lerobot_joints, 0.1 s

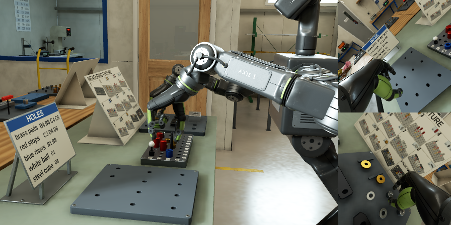R joints 50 50 -26 72 69 -75 -24, 587 -404 37, 1 -1 -100, 90 44 1, 13, tips 15 27 124, 15 68 125, 6 44 74, -10 40 66, -21 39 60. L joints 84 89 -67 117 85 -70 20, 423 384 156, 0 0 -100, -99 17 0, 28, tips 15 -17 124, 15 -77 125, 6 -43 75, -10 -40 66, -22 -39 60. Torso joints 409. Base. Camera 296 1172 399, 14 -96 -22, -99 -15 2
{"right_j1.pos": 50.3, "right_j2.pos": 49.5, "right_j3.pos": -25.6, "right_j4.pos": 71.8, "right_j5.pos": 69.4, "right_j6.pos": -74.5, "right_j7.pos": -24.1, "right_grip.pos": 14, "right_thumb_x.pos": 14.8, "right_thumb_y.pos": 27.4, "right_thumb_z.pos": 124.5, "right_index_x.pos": 15.4, "right_index_y.pos": 67.7, "right_index_z.pos": 125.4, "right_middle_x.pos": 6.5, "right_middle_y.pos": 43.9, "right_middle_z.pos": 74.3, "right_ring_x.pos": -9.8, "right_ring_y.pos": 40.2, "right_ring_z.pos": 66.0, "right_little_x.pos": -21.4, "right_little_y.pos": 39.2, "right_little_z.pos": 59.6, "left_j1.pos": 83.7, "left_j2.pos": 89.0, "left_j3.pos": -66.9, "left_j4.pos": 117.1, "left_j5.pos": 85.4, "left_j6.pos": -70.0, "left_j7.pos": 19.7, "left_grip.pos": 29, "left_thumb_x.pos": 15.1, "left_thumb_y.pos": -17.0, "left_thumb_z.pos": 124.4, "left_index_x.pos": 15.4, "left_index_y.pos": -76.9, "left_index_z.pos": 125.2, "left_middle_x.pos": 6.2, "left_middle_y.pos": -43.4, "left_middle_z.pos": 74.5, "left_ring_x.pos": -9.6, "left_ring_y.pos": -40.3, "left_ring_z.pos": 65.7, "left_little_x.pos": -21.6, "left_little_y.pos": -39.3, "left_little_z.pos": 59.5, "t1.pos": 408.5, "forward.pos": 0.0, "left.pos": 0.0, "turn_left.pos": 0.0}

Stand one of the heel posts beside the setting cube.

{"right_j1.pos": 49.0, "right_j2.pos": 49.3, "right_j3.pos": -25.6, "right_j4.pos": 71.4, "right_j5.pos": 69.3, "right_j6.pos": -73.2, "right_j7.pos": -24.7, "right_grip.pos": 8, "right_thumb_x.pos": 14.8, "right_thumb_y.pos": 31.5, "right_thumb_z.pos": 124.5, "right_index_x.pos": 15.4, "right_index_y.pos": 62.6, "right_index_z.pos": 125.4, "right_middle_x.pos": 6.4, "right_middle_y.pos": 43.9, "right_middle_z.pos": 74.3, "right_ring_x.pos": -9.8, "right_ring_y.pos": 40.2, "right_ring_z.pos": 66.0, "right_little_x.pos": -21.2, "right_little_y.pos": 39.3, "right_little_z.pos": 59.7, "left_j1.pos": 83.7, "left_j2.pos": 89.1, "left_j3.pos": -66.9, "left_j4.pos": 117.1, "left_j5.pos": 85.4, "left_j6.pos": -70.0, "left_j7.pos": 19.7, "left_grip.pos": 29, "left_thumb_x.pos": 15.1, "left_thumb_y.pos": -16.6, "left_thumb_z.pos": 124.3, "left_index_x.pos": 15.5, "left_index_y.pos": -77.8, "left_index_z.pos": 124.8, "left_middle_x.pos": 6.2, "left_middle_y.pos": -43.4, "left_middle_z.pos": 74.6, "left_ring_x.pos": -9.7, "left_ring_y.pos": -40.2, "left_ring_z.pos": 65.7, "left_little_x.pos": -21.4, "left_little_y.pos": -39.4, "left_little_z.pos": 59.5, "t1.pos": 408.5, "forward.pos": 0.0, "left.pos": -0.1, "turn_left.pos": 0.0}
